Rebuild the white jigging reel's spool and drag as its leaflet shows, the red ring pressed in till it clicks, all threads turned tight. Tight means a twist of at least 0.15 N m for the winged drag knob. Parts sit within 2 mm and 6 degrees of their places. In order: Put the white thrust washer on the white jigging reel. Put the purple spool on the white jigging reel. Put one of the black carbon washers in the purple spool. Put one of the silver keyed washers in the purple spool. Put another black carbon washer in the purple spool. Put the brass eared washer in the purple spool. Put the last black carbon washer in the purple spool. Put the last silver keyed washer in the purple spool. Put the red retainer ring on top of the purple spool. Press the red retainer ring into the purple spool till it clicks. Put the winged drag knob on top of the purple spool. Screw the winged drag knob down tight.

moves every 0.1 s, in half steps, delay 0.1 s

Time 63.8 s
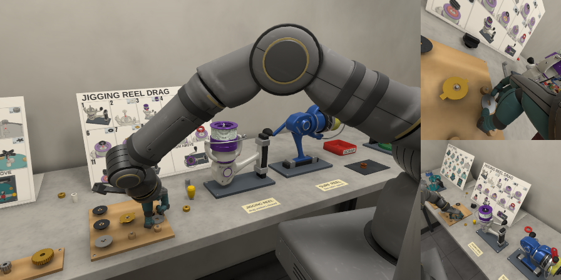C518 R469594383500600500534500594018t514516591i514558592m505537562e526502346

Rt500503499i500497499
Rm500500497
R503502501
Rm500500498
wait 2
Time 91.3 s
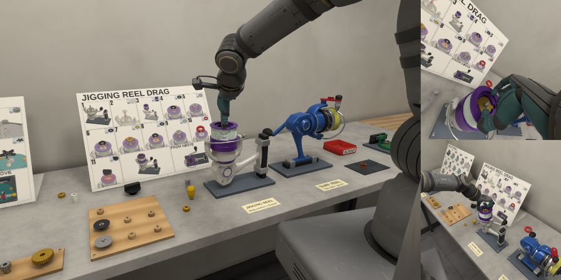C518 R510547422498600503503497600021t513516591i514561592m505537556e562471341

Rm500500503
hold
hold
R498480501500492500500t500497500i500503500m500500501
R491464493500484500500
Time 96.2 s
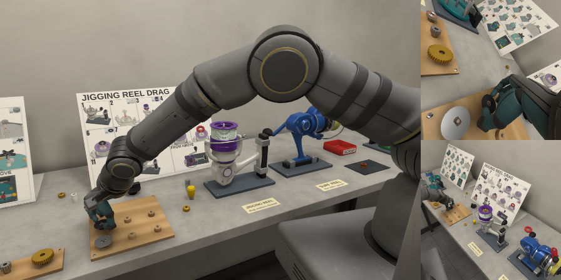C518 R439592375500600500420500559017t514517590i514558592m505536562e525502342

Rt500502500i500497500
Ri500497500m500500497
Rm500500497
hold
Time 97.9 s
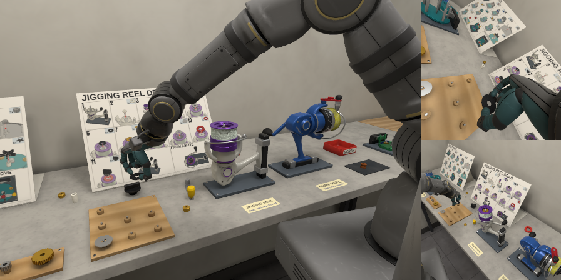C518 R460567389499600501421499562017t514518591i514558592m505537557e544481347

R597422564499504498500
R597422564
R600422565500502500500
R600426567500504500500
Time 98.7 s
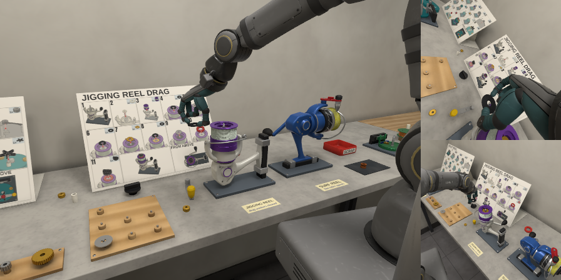C518 R492542411500600501424499565017t514518591i514558592m505537557e570469347

R581500555
R561514541
R537522524500502500500
R520522512
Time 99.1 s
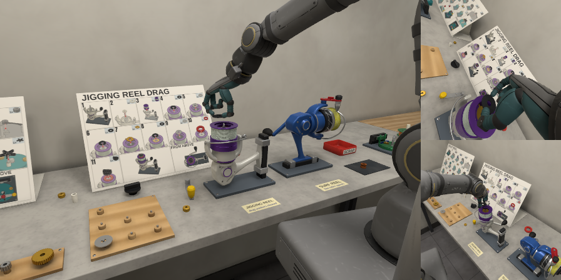C518 R507541420500600500425500566017t514518591i514558592m505537557e574469347

hold
hold
R501502502
hold
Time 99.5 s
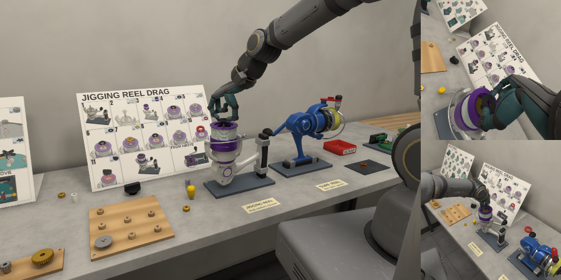C518 R509544422500600500425500566017t514518591i514558592m505537557e574469347

hold
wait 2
R501502502t499501499i501496498m500500499
R501506502
R501510502
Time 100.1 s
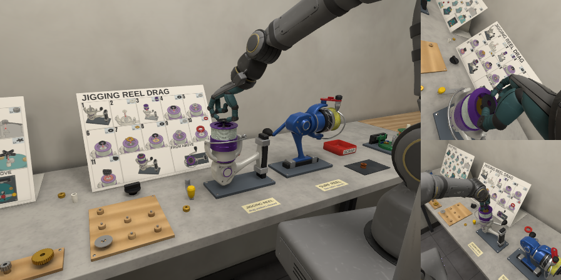C518 R509544422500600500425500566017t514518591i514558592m505537557e574469347

R503512501
R503512501
R503510501
R501508502
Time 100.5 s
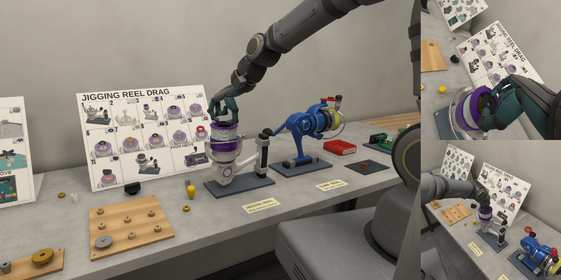C518 R509546422500600500425500566017t513517591i514558592m505537556e573469348

hold
hold
hold
R503498501i501497499
Rt500501500i500499500
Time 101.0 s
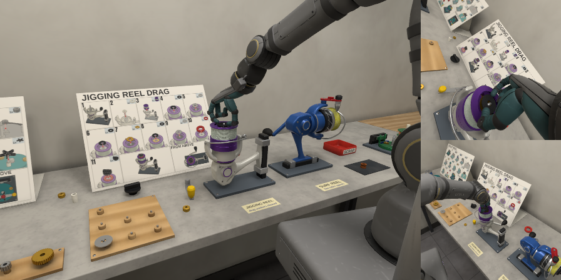C518 R509547422500600500425500566017t513517591i514558592m505537556e573469348

Rt500499500i500501500
Rt500498500
Rt500497500i500502500
Rt500499500i499504500m500500502
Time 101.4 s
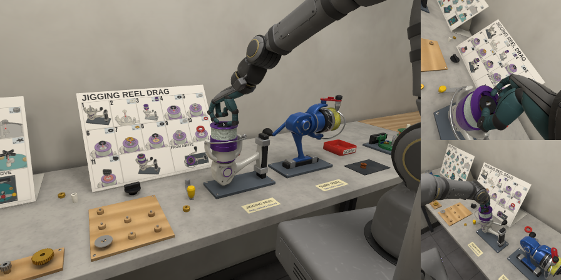C518 R509547422500600500425500566017t513517591i515558592m505537556e573469348

Rm500500504
Rm500500505
hold
Rm500500502
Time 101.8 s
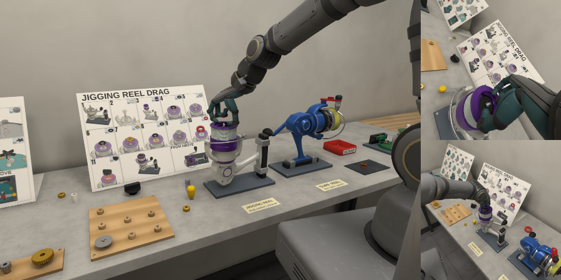C518 R509547422500600500425500566021t513516591i514562592m505536560e573469348

Rm500500501
Rm500500501
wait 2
R500482500t500498500i500503500
R493464494
R470452473500498500500
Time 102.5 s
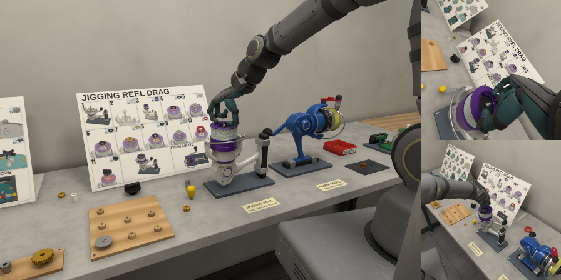C518 R509547422500600500425500566021t513516591i514562592m505536562e573469348

R446454448
R423470427500496500500
R412494416
R410522415
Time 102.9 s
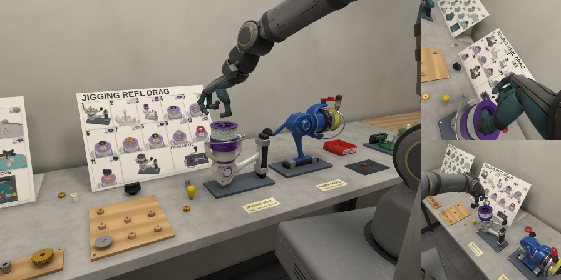C518 R502539415500600500425500566024t513514591i514565592m505536562e574468345

R410544417500498500500
R415558419
R416564421501496502500
R418566420
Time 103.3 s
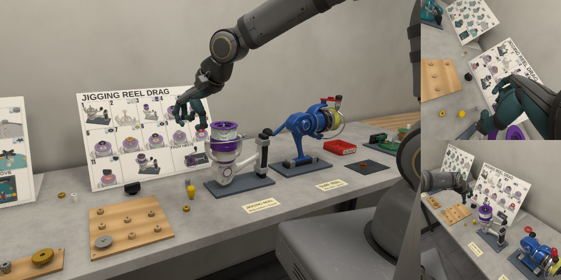C518 R487545401501600500424500565024t513514591i514565592m505536562e569469345

R419568422499496503500
R419568422
R419568422498498501500
R419568422500498500500
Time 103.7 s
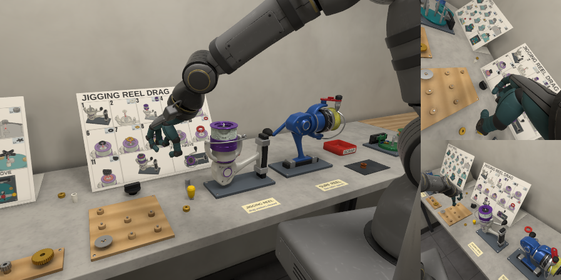C518 R473556388500600500422500563024t513514591i514565592m505536562e559473346

R419568422500498500500
R419568424501498502500
R419568424501496502500
R426568430
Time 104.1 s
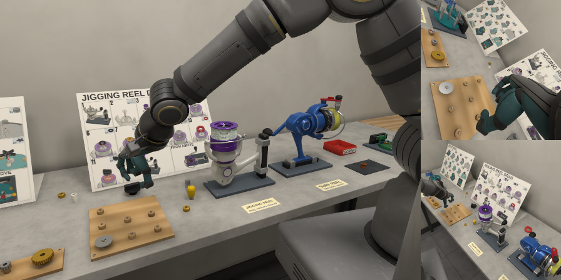C518 R459568374501600500422500562024t513514591i514565592m505536562e545479343

R435566437
R452562454498498501500
R469554469
R485542484
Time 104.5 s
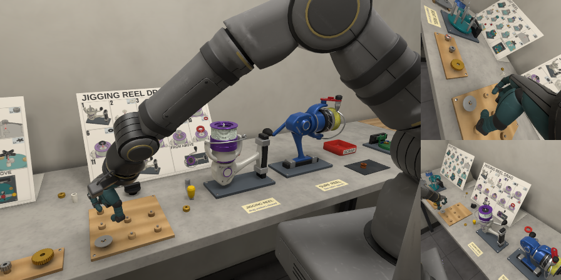C518 R447579363500600500421500561024t513514591i514565592m505536562e534489339

R493528494501498502500
R498514501501498502500
R501506502
hold
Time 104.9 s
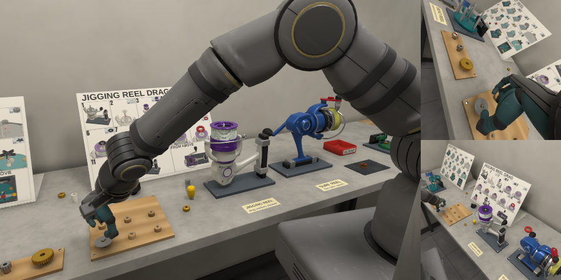C518 R445585361500600500420500560024t513514591i514565592m505536562e531493337

hold
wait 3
R503510501
R503520501
R503528501
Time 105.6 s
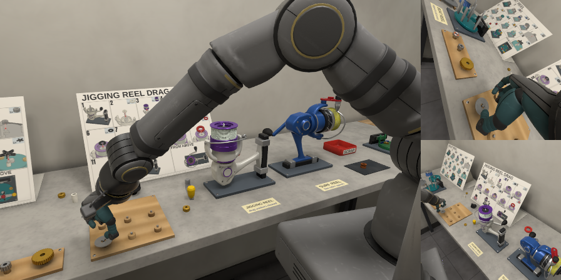C518 R445586361500600500420500560024t513514591i514565592m505536562e531493337

R501528504
R501522504
R501516502
hold
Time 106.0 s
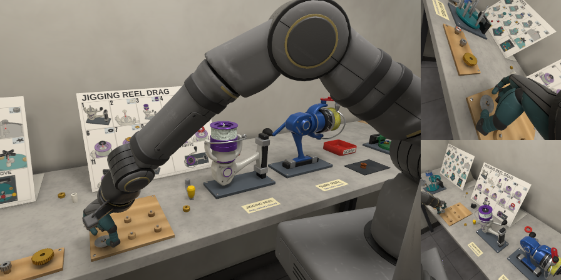C518 R445591361500600500420500560024t513514591i514565592m505536562e529495336

hold
hold
hold
Rt500505500i500495500
hold
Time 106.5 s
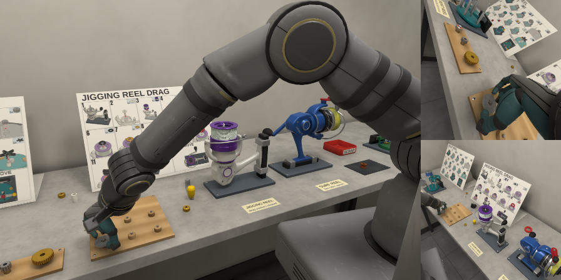C518 R445592361500600500420500560024t513514591i514565592m505536562e528496336

Ri500495500
Ri501495500
Rt500498500i500499500
Rt500499499i500498499m500500499
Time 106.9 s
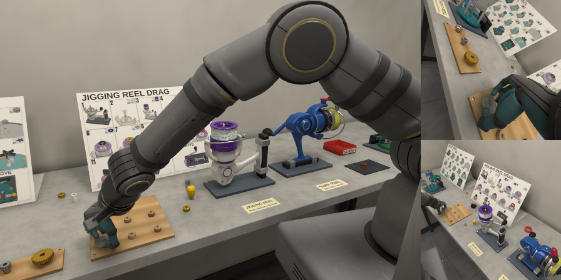C518 R445592361500600500420500560018t513518591i514560592m505536562e528496336

Rt500500499m500500497
Rt500502499i500496499
Rm500500497
Rm500500497
hold
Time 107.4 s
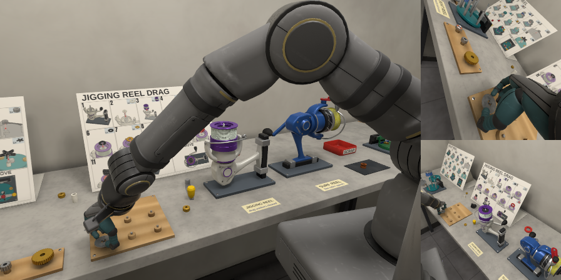C518 R445592361500600500420500560018t514517590i514559592m505536559e528496336

hold
R503490501
R503476503
R510456509500502500500
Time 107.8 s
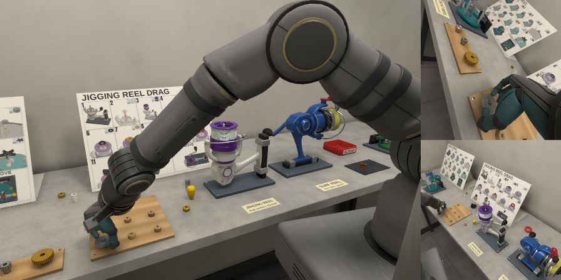C518 R445591361500600500420500560018t514517591i514559592m505536557e528496336

R520442520500504500500
R540428538500508500500
R560422556500510500500
R577418571500510500500
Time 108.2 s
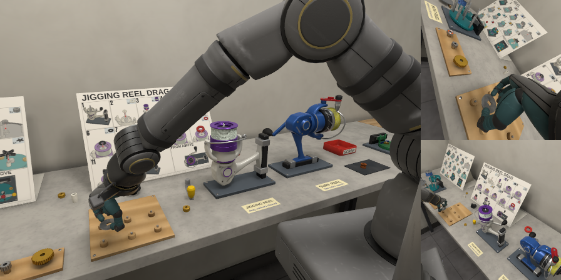C518 R449582365500600500422500562018t514517591i514559592m505536557e533490338

R584420579500510500500
R588422584499510498500
R590422583499512498500
R590422583499512498500
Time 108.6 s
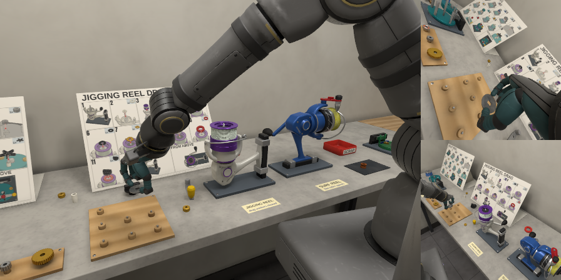C518 R462568378500600500425500567018t514517591i514559592m505536557e545479342

R590422583500512500500
R590424583500510500500
R590422585500510500500
R590422585499510498500
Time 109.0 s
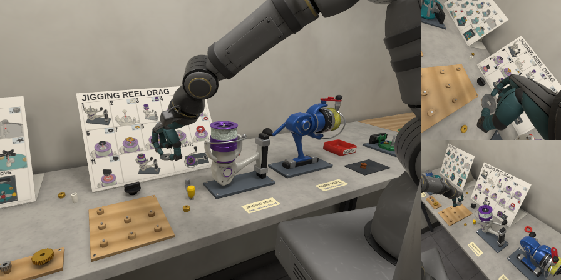C518 R475557390500600500429500571018t514517591i514559592m505536557e559472345

R590426585499512498500
R593434586500510500500
R596446590500510500500
R596464590500510500500
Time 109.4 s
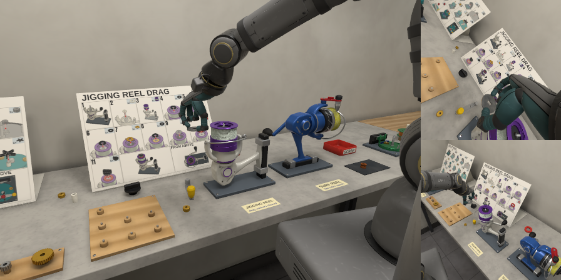C518 R492544406500600500435500576018t514517591i514559592m505536557e570469344

R589480586500512500500
R572500571500512500500
R554514552500510500500
R533522530501508497500
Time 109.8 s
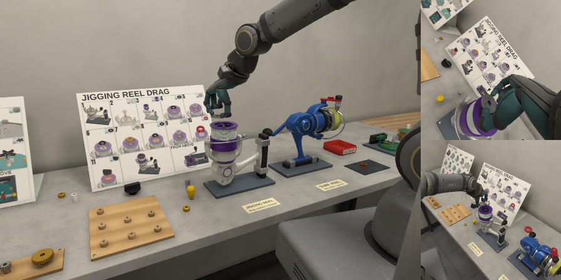C518 R506541419499600500440500580018t514517591i514559592m505536557e574468344

R516522515502506499500
hold
R503506503500502500500
hold
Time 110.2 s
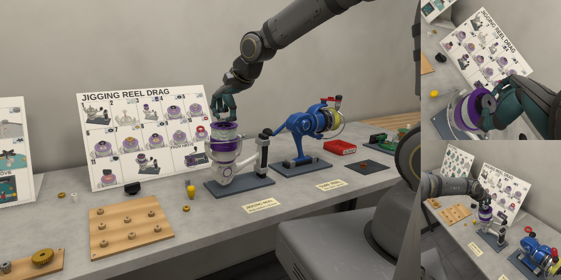C518 R509544422500600500442500582018t514517591i514559592m505536557e573469345

R503500501
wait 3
R501502502
R501504502
R503508501
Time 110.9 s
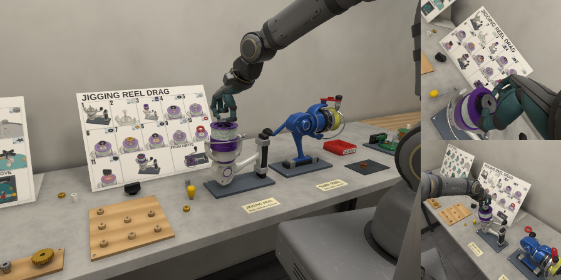C518 R509544422500600500442500582018t514517591i514559592m505536557e573469346

R502512499500498500500
R502512499
R502512499
hold
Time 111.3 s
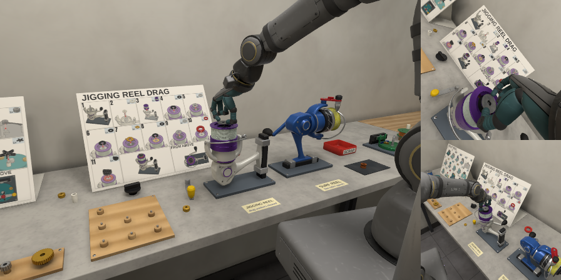C518 R509546422500600500442500581018t514517591i514559592m505536557e573469346

hold
R501500502
hold
hold
hold
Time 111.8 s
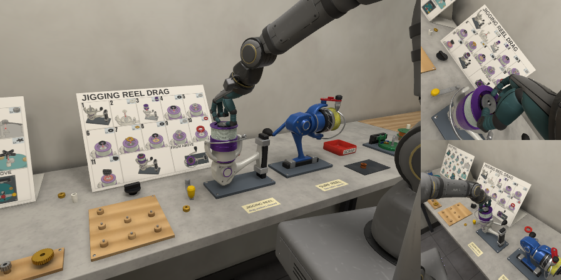C518 R509547422500600500442500581018t514517591i514559592m505536557e573469346

Rt500501500i501498499
Rt500501500i500499500
Rt500499500i500501500
Rt500498500i500502500
Rt500497500i500502500
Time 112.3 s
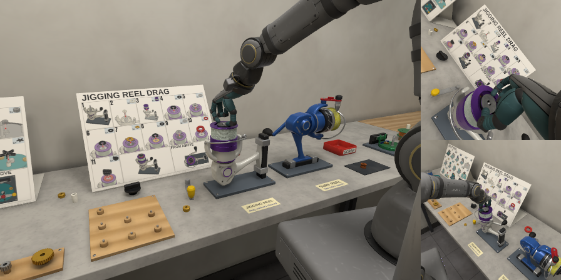C518 R509547422500600500442500581018t514517591i514559592m505536557e573469346

Rt500499500i500503500m500500502
Rt500501500m500500504
Rm500500504
Rm500500503
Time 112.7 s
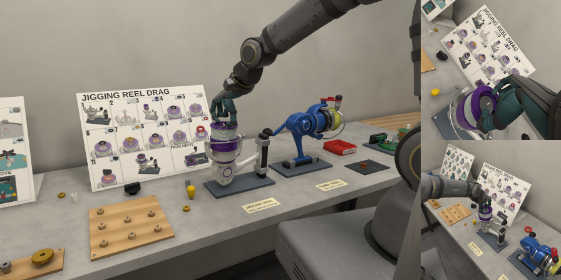C518 R509547422500600500442500581021t514516591i514562592m505536560e573469346

hold
hold
R502482506500506500500m500500501
R506464515500510500500
R512450549500516500500
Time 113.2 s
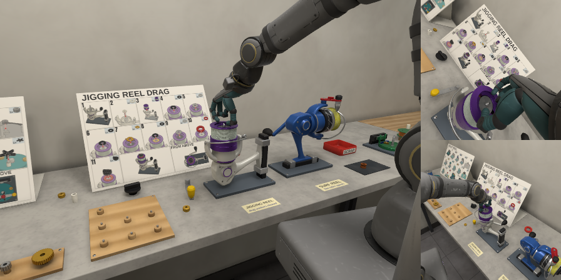C518 R509546422500600500443500582020t514516591i514563592m505536562e573469346

R520454586500518500500
R528474618500522500500
R529500632500522500500
R530532630500522500500
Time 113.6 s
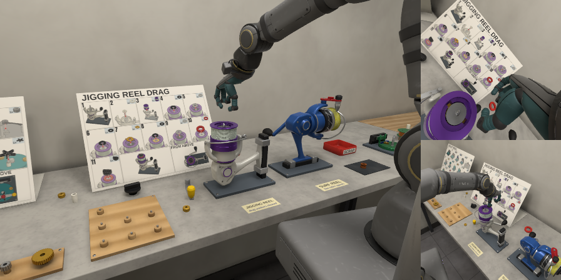C518 R512539436500600500452500588020t514516591i514563592m505536562e570470350

R530560623501522502500
R528582613501522502500
R527592610503522501500
R524596607502520499500
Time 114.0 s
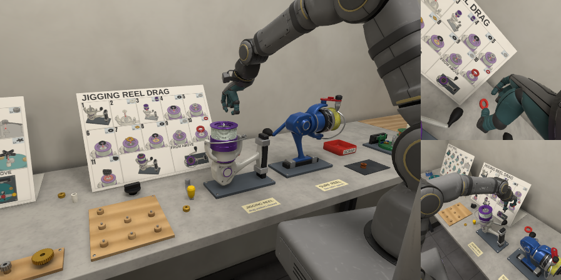C518 R517549456500600499463501593020t514516591i514563592m505536563e563477364

R523598605502520499500
R525598604501522502500
R524598602501522502500
R524596596503522501500
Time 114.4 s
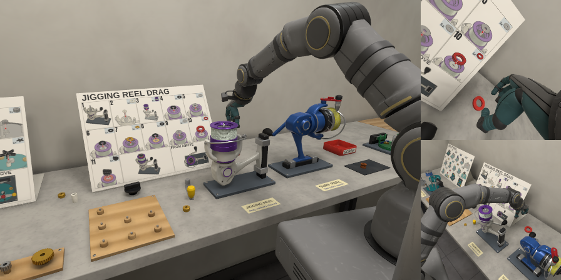C518 R521565474500600499475501597020t514516591i514563592m505536563e558490378

R519592585502522499500
R514582563502522499500
R508568542503520501500
R504550522503516501500
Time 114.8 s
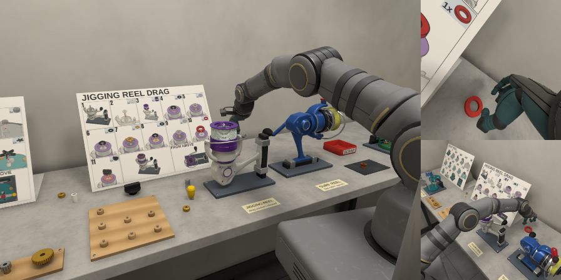C518 R524580487501600499488501599020t514516591i514563592m505536563e555509390

R502532510503512501500
R501516502
hold
R502502499
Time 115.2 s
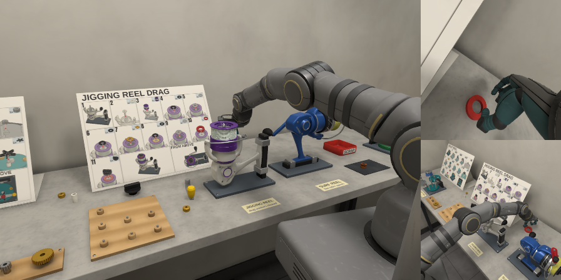C518 R524585489500600500494500600020t514516591i514563592m505536563e553517392

hold
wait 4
R501500497
hold
hold
